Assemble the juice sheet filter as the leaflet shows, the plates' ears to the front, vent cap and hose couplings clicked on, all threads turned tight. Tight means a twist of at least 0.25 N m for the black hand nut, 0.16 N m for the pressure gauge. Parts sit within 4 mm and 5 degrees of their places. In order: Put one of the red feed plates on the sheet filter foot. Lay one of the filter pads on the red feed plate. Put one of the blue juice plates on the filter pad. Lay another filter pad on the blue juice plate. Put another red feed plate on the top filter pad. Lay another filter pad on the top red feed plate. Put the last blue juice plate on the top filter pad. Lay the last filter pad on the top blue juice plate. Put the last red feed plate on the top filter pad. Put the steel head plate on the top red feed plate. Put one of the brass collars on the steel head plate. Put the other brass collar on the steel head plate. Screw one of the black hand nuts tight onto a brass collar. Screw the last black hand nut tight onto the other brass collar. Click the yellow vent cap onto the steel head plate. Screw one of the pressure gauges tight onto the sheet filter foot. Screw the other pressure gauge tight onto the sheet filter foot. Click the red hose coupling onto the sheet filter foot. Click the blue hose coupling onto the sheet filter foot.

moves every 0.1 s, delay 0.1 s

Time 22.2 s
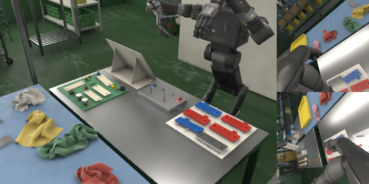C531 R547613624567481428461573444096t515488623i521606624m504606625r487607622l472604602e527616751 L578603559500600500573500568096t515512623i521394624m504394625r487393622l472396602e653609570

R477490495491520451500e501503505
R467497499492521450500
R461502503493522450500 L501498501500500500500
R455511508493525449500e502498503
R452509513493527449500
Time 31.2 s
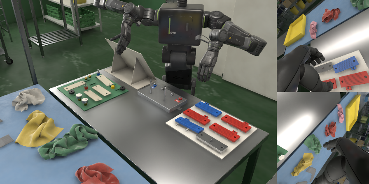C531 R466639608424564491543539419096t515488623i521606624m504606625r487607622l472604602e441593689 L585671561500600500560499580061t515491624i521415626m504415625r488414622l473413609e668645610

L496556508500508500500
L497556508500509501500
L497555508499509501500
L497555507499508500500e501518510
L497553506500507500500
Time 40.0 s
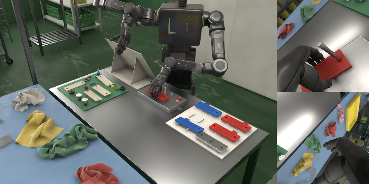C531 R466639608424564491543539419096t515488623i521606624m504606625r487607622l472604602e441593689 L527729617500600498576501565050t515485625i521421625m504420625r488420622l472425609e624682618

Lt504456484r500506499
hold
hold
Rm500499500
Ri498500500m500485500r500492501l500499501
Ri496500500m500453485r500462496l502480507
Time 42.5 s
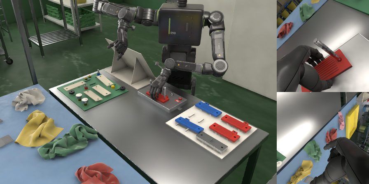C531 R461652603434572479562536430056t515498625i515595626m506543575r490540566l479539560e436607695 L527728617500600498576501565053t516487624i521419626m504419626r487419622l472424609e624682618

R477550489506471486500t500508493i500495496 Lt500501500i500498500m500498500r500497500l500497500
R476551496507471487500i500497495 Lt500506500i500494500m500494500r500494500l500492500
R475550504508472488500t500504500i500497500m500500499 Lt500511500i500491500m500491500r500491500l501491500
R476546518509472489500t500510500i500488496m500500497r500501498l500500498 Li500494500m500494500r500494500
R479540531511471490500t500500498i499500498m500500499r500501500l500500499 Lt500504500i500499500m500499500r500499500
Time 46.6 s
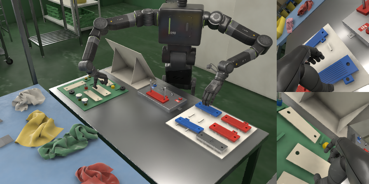C531 R433731644500600501575500566041t515508617i515585617m506543574r490540566l478539560e438635679 L604719583500600500575500566072t515496625i521410626m504410625r487410622l473412609e690651635

R501515500
R501508500
hold
R500500501
hold
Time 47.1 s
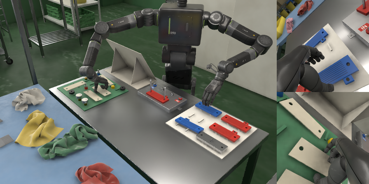C531 R433736644500600500575500566041t515508617i515585617m506543574r490540566l478539560e439638678 L604719583500600500575500566072t515496625i521410626m504410625r487410622l473412609e690651635

Rt500502500i501498500
Rt500506500i501494500m500500498r500500498l500500499
Rt499504494i500497494m500500499r500500499l501500500
Rt500504500i500496500l501500500
Rt501509500i501491500m500500497r500501498l500500498
Rt502514501i502486500r500500497l500500497
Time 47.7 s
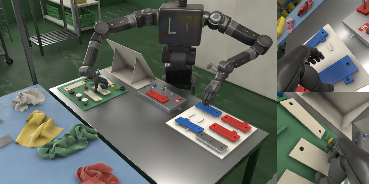C531 R433736644500600500575500566034t515513616i515580617m506543573r490540565l479539559e439638678 L604719583500600500575500566072t515496625i521410626m504410625r487410622l473412609e690651635

Rt501515499i502485498m500500497r500500497
Rt501514497i502485496m500500497r500500497l501501497
Rm500500497r500500497
Rm500500497l501501498
R501498500t501515497i501486496m500500497r500501497l500500498
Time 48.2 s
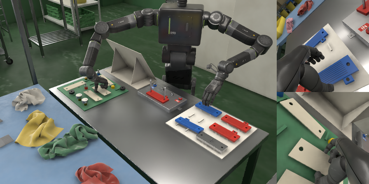C531 R433736644500600500575500566033t515514616i516579616m506544567r490540560l479540554e439638678 L604719583500600500575500566072t515496625i521410626m504410625r487410622l473412609e690651635

R501497500
R501493500m500500497r500501497l500500498
R501488501
R500481500
R500473500i502487497m500501499r499501499l500501499
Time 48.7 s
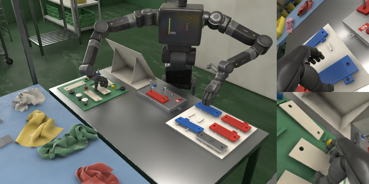C531 R433730644500600500575500566033t515514615i515579616m506544564r490541557l479540552e438636680 L604719583500600500575500566072t515496625i521410626m504410625r487410622l473412609e690651635

R501471500e495485510
R501473500e496486509
R501481501e498489507 L501499500
R501490501e499496504
hold
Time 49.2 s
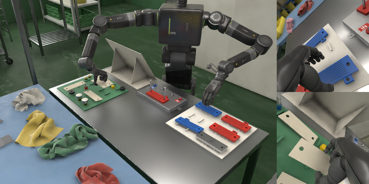C531 R433720644500600500575500566033t515514615i515579616m506545563r490542556l478541551e436630684 L604719583500600500575500566072t515496625i521410626m504410625r487410622l473412609e690651635

hold
hold
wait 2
R511488496t500512498i501489497r500501499l500501500
R522479491t500510499i501490498
R536478484t500509499i501491498
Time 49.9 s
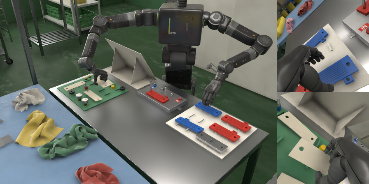C531 R435718643500600500575500566033t515514615i515580616m506545563r490543556l478542551e435629686 L604719583500600500575500566072t515496625i521410626m504410625r487410622l473412609e690651635

R545483481t501508499i501492499
R549483480t501507499i501493499e502493489
R548479480e503491487
R546473481i501493499e503490487
R544469482i501494499e503491486
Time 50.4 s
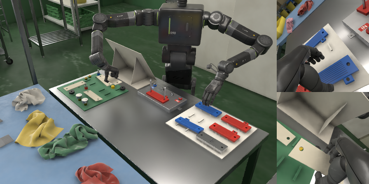C531 R458708633499600500575500566034t515513615i515580616m506545563r490543556l478542551e437625680 L604719583500600500575500566072t515496625i521410626m504410625r487410622l473412609e690651635

R543468484501500500500t501506499e504491485
R543468485501500501500i500493498e506490482
R546473485501501501500e508489478
R550480485502501501500e511492472
R552487486502500501500t500507498i501494498e514494468
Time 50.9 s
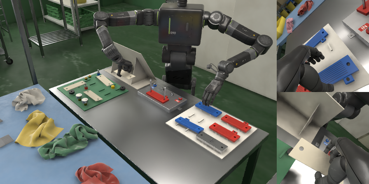C531 R481693625498600502575501566034t516513615i515579615m506545563r490543556l478542551e440620670 L605719583500600500575500566072t515496625i521410626m504410625r487410622l473412609e690651635

R553492487e516496467
R554498488501500500500e518498467
R555503490e522501464
R554507490e523504466
R552509490e525505467
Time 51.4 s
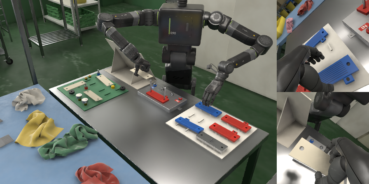C531 R509692619496600505575500566034t516513614i515580615m506545563r490543556l478542551e451619652 L605719583500600500575500566072t515496625i521410626m504410625r487410622l473412609e690651635

R546515492e525509469
R540518494
R527521496
R515520498
R505513500
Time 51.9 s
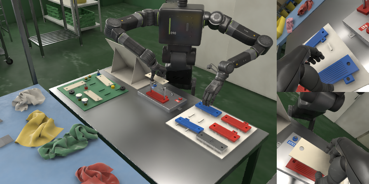C531 R529701614496600505575500566034t515513614i515580615m506545563r490543556l478542551e461625640 L605719583500600500575500566072t515496625i521410626m504410625r487410622l473412609e690651635

hold
hold
hold
hold
hold
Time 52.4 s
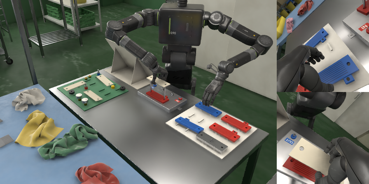C531 R530703614497600504575500566034t515513614i515580615m506545563r490543556l478542551e462626640 L605719583500600500575500566072t515496625i521410626m504410625r487410622l473412609e690651635

R498499501
hold
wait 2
R499500501
R499503501500500501500
R499505502
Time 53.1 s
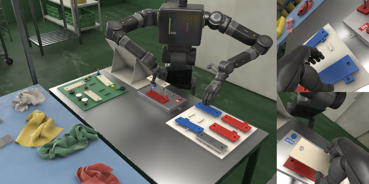C531 R529703614496600504575500566034t515513614i515580615m506545563r490543556l478542551e462626640 L605719583500600500575500566072t515496625i521410626m504410625r487410622l473412609e690651635

R499505502
R499505501499500500500
R499505501
R499504501
hold
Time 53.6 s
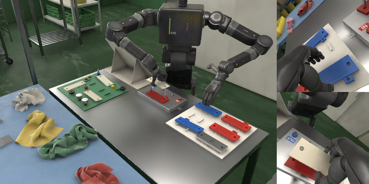C531 R529707614496600504575501566034t515513614i515580615m506545563r490543556l478542551e462628640 L605719583500600500575500566072t515496625i521410626m504410625r487410622l473412609e690651635

R500500501
hold
hold
R499511502e503504498
R499523502e503509498
R499532501499500499500e504516498
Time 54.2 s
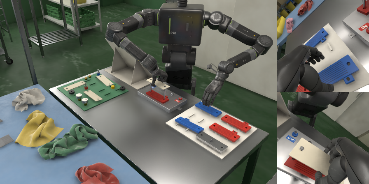C531 R529710615496600504575501566034t515513614i515580615m506545563r490543556l478542551e463630639 L605719583500600500575500566072t515496625i521410626m504410625r487410622l473412609e690651635

R499535501e504520499
R500533501498500499500e506521499
R499531501e506519499
R499524501e505514499
R499517501
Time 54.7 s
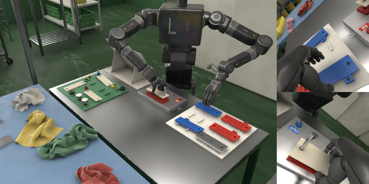C531 R529727614497600502575501566034t515513614i515580615m506545563r490543556l478542551e466640638 L605719583500600500575500566072t515496625i521410626m504410625r487410622l473412609e690651635

R500508501
hold
hold
Rt500505499i501495499 L499510501
Rt500502500i500498500 L499520502
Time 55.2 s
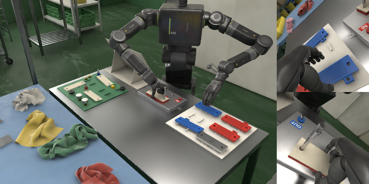C531 R529730614497600502575501566034t515513614i515579614m506545563r490543556l478542551e466641638 L605719583500600500575500566072t515496625i521410626m504410625r487410622l473412609e690652635

Rt500500501i500500501 L499526502
Rt500499503i500501503 L499524502
Rt500498504i500502504 L499520501
R499497501t500499503 L499514501t500498500i500501500m500503500r500502500l499500500
R500482501t500500502 L499507501t500492500i500507500m500508500r500508500l500506500
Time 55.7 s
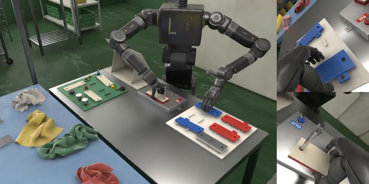C531 R529730614497600502575501566038t515510618i515582618m506545563r490543556l478542551e466641638 L604732583500600500575500566071t515496625i521410626m504410625r487410622l473412610e687657635

R500464501t500500501m500500502r500499501l500499501 Lt500489500i500510500m500512500r500511500l500509500
R500450501t500498500i500502500m500499506r500499502l500500503e490471503 Lt500489500i500510500m500512500r500512500l500508499
R499444501i500503500m500498507r500498506l500499504e490466504 Lt500490500i500511500m500512500r500512500l499508499
R499441501499500501500m500499507r500499504l501498506e491466505 Lt500501500i500505500m499500500r500500499l500502500
R498444502499500501500t500499499i500501499m500500505l501498503e490467507 Lt500483498i500506499m500502499r500502499
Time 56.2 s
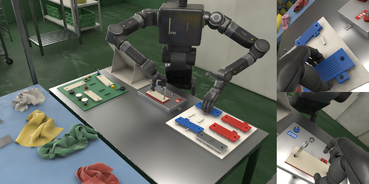C531 R529706614496600501575502566040t515509618i515585619m506543570r490541561l478541555e461627640 L604732583500600500575500566053t516490625i521422626m504423626r487423622l472425609e687658635

R489452503r500498503l501500502 Lt502464492i499512497m500505498r500503499e501498498
R476464505499500500500m500501502r500498503l500500502 Lt503454486i499519495m501510497r501506499
R460482506499500501500r500499503 Lt503457486i499521495m501511497
R448499508499500501500 Lt502456485i500526494m501516496r501507499l500503500
R442507509499500501500r500501501l501499501e475502533
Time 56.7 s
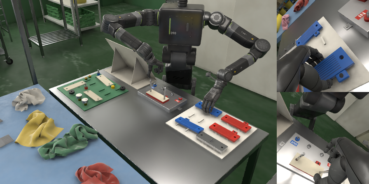C531 R517691616495600499575505566041t515508617i515585618m506544574r490539564l478540559e451619651 L605733583500600500575500566050t517485624i521420625m504421625r487421622l473423610e687657634

R442509510r500501501e477501534 L499497501
R443509509499500501500r500501501e480502533 L500492501
R444510509499500501500e483505531 L500485501
R443510509499500502500r500500501e486505528 L500476500
R443510509499500502500e489505525 L500472501
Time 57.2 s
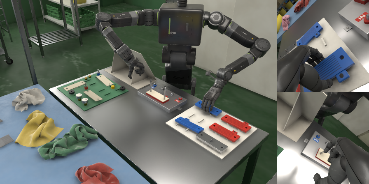C531 R488696620495600497575506565041t515508617i515585618m506544574r490540565l479539560e441621668 L604729583500600500575500566050t516485625i521421625m504421625r488421622l473426610e688655634

R444510509e491504523 L500473501
R444511509499499501500e493504520 L500478501
R445511508498499501500e494503517 L500487500
R444512508498500502500
R444513508 Lt501457485
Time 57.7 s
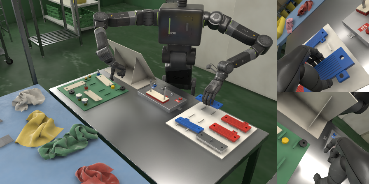C531 R458702624494600494575509566041t515508617i515585618m506544574r490540566l479539560e437623678 L604719583500600500575500566050t516485625i521421625m504421625r488421622l473426610e690651634

R444515508499500501500
R445516508499500501500
R447519508498500502500e501508495 L501499501
R452521507e504508490
R460522506
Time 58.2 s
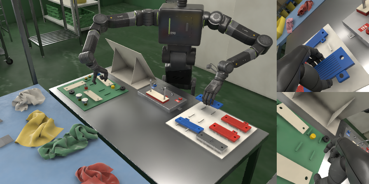C531 R430711628492599492575511565041t515508617i515585618m506544574r490540566l479539560e438628677 L604719583500600500575500566050t516485624i521421625m504421625r488421622l473426610e690651634

R472523504
R483522502 Lt500457485
R493513501
hold
hold
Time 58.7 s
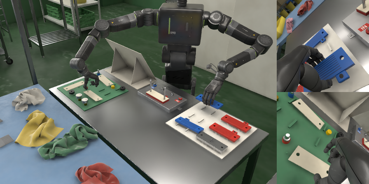C531 R419721630492599492575511565041t515508617i515585618m506544574r490540566l479539560e440634672 L604719583500600500575500566050t515485624i521421625m504421625r487421622l473426610e690651634

hold
hold
R500499500
L499496501
L494483506
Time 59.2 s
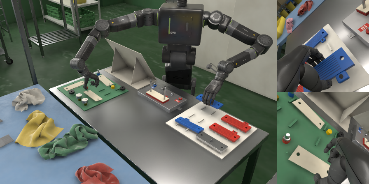C531 R419721629492599492575512565041t515508617i515585618m506544574r490540566l479539560e440634672 L604718583500600500575500566050t515486624i521421625m504421625r488421622l473426610e690651634

L488469512
L479462519500501500500
L470462526
L462466528500501500500
L457470527
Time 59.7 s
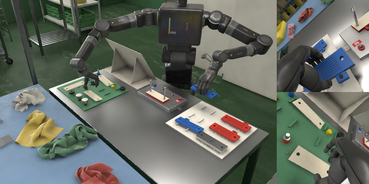C531 R419721630492599492575512565041t515508617i515585618m506544574r490540566l479539560e440634672 L589700595500600500576500565050t515486624i521421625m504421625r488421622l473426610e686651630

L453476524
L449482522
L447488520500501500500e443522466
L446491519e439518468
L446493518
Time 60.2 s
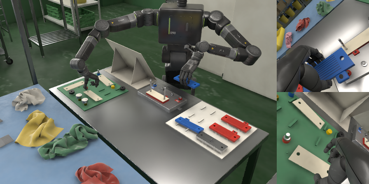C531 R419721629492599492575512565041t515508617i515585618m506544574r490540566l479539560e440634672 L565693604500600500576500565050t515486624i521421625m504421625r488421622l473426610e661662613

L446493518500501500500
L446495518
L447498518
L450503516499500500500
L457509514
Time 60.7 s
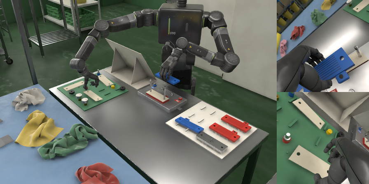C531 R419721629492599492575512565041t515508617i515585618m506544574r490540566l479539560e440634672 L537693612501600500577499564050t515486624i521421625m504421625r488421622l473426610e628668607

L470516510
L483519507e486506505
R502498501 L494512503e496503503
L500504501
hold
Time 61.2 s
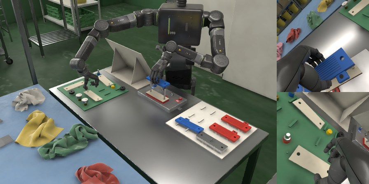C531 R419721629492599492575512565041t515508617i515585618m506544574r490540566l479539560e440633672 L528699615501600499577500564050t514486624i521421625m505421625r488421622l473426610e620671609

L502499501500501500500
hold
L501498501t504456485i499525495
L501499500
L501501500499500501500
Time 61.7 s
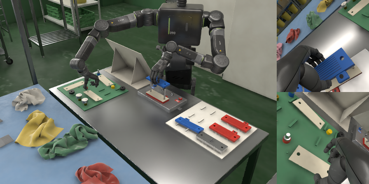C531 R419721629492599492575512565041t515508617i515585618m506544574r490540566l479539560e440634672 L528699615501600499577499563050t514486624i521421626m504421625r488421622l473426610e620671609

L501503501498501501500
L501504502
L501503501
L502504500
L502504500
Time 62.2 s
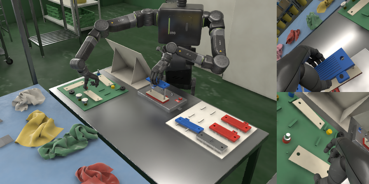C531 R419721629492599492575512565041t515508617i515585618m506544574r490540566l479539560e440634672 L528702615500600498578501563050t514486624i521421626m504421625r488422622l473426610e621672610

L501504501
L501503501t505456485
hold
hold
hold
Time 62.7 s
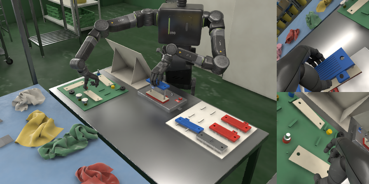C531 R419721629492599492575512565041t515508617i515585618m506544574r490540566l479539560e440634672 L528703615500600498578501563050t514486624i521421626m505421625r488422622l473426610e622672610

L501509501
L501520501
L501530500
L501532500
L501532501e504510508
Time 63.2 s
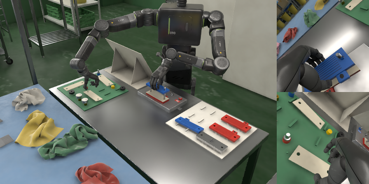C531 R419721629492599492575512565041t515508617i515585618m506544574r490540566l479539560e440634672 L528714615501600498578501563050t515486624i521421626m505421625r488422622l473426610e624677614

L501528501
L501521500
L501515500
L501507500
hold
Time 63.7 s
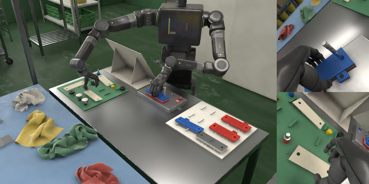C531 R419721630492599492575512565041t515508617i515585618m506544574r490540566l479539560e440634672 L528725615500600498578501563050t515486624i521421626m505422625r488422622l473426610e625680616

hold
R501510501 Lt504465491i499519496m500511497r500505499
R502521501 Lt501488498i500506499m500504499r500502500
R502526500 Lt500501500i500499500m500499500r500499500l500499500
R502524499 Lt500501500i500499500r500498500l500498500
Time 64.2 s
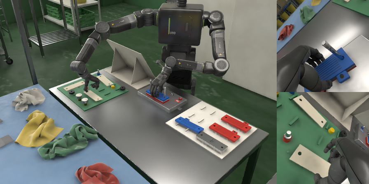C531 R419728630492599492575512565041t515508617i515585618m506544574r490540566l479539560e442638669 L528725615500600498578501563052t515488624i521421625m504421625r488422622l473426610e625680616

R501519500 L502500501t500501500i500498500m500498500r500498500l500497500
R501514501 Lt500501500i500498500m500497500r500497500l500497500
R501507501 Lt500505500i500494500m500494500r500494500l500493500
Rt500502497i500499497 Lt500509500i500490500m500490500r500490500l500490500
R501500500t500504500i500496500 Lt500506500i500493500m500494500r500493500
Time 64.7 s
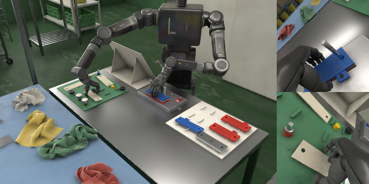C531 R419735630492599492575512565040t515509617i515584617m506544574r490540566l479539560e444643666 L528725615500600498578501563065t515494624i521413626m504414625r488414622l472417610e625680616

R501501500t500508499i500492499m500500497r500500497l500500498 Lt500502500i500498500m500498500r500497500
R501501500t501513498i501487498l501500497 Lt500498500i500502500l500498500
R501502500t500501493i500497493m500500501r500500501l500500501 L501497500l500497499
Rt500499499i500501500r500500502l500500501 L501483500
Rt500500502i500499502m500499500r500501500l500501500 L500466500
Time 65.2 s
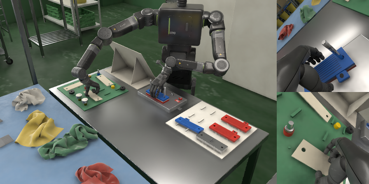C531 R419736629492599492575511565033t515514613i515579613m506544574r490540566l479539559e445645666 L528721615500600498578501563068t515495624i521412626m504412625r487411622l473413610e625679616

Rt500504502i501495499m500500497r500501498l500501498 L500452501e491483486
Rt500506497i501495497r500500497l501500497 L501446501e489479483
Ri501495496m500500497r500500497l500500498 L501443500e487478484
Rt500506497i501494498m500500497l500500498 L503445498501499500500t500502500i500498500m500498500r500498500l499494498e488478485
Ri501493498m500500497r500501498l500501498 L513460488
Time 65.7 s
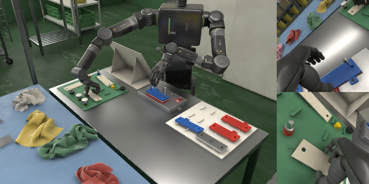C531 R419736629492599492575512565031t515515612i516579612m506544569r490540562l478540556e445645666 L528696615500600498577501563068t515495624i521412626m504411625r487411622l473413610e620669608

Rt500507499i501492498r500501498 L526478477
Rt500508499i501491498m500500498l500501498 L536493466
Rt500509498i501490497r500501498 L539501462
R501497501t501510498m500501498 L540505460500499500500
R501495501i502489497r500501498l500500499 L540506461
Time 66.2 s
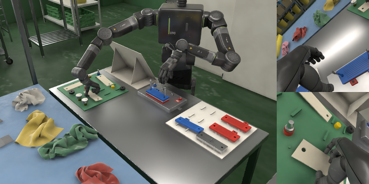C531 R419736629492599492575512565031t515515611i515579612m506544566r490542559l478541553e445645666 L544692598500600499577501564071t515496624i521410626m504410625r487409622l473410609e639665607

R501490501501500499500t501511498i502488497m500501498 L540507461
R501484500503500497500e503496491 L540507461
R500476500505500495500t500509497i501491496r499501499l501501499 L541508461501499500500
R500471499506500493500t500493496i499508498m500500508r500499505l500499504 L541508461
R501473500505500495500t500491497 L539508462e528488508
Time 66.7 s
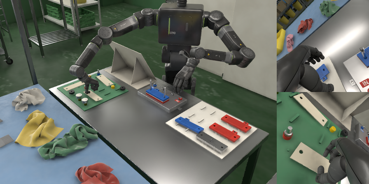C531 R419727629498600498576503566016t516525608i517568607m506545566r490542558l478541553e446643662 L565696578500600500576500565071t515496624i521410626m504410625r487409622l473410609e659660611

R502483500l500499504 L525504476
Rm500499504r500500502
Rr500500502l501500502 L501499501
hold
Rr500500502
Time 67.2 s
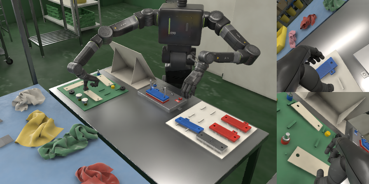C531 R419723629500600500575500566028t516517606i516576607m506544574r490541564l479540558e446641662 L571697572500600500576500565071t515496624i521410626m504410625r487409622l473410609e664658613

Rt500499500i500501500l500499501
Rt499493507i499507507r500499501
Rt499492510i499509511r500499501
Rl500500501
hold
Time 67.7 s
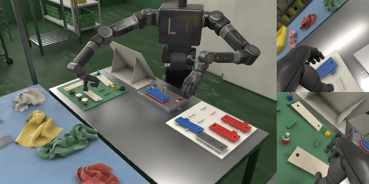C531 R419723629500600500575500566040t515510616i515585617m506544574r490540566l478539559e446641662 L571698572500600500576500565071t515496624i521410626m504410625r487409622l473410609e664658613

Rt500499501
hold
R501505502497500503500
R502514502494500506500
R503519502493500507500
R503520501495500505500
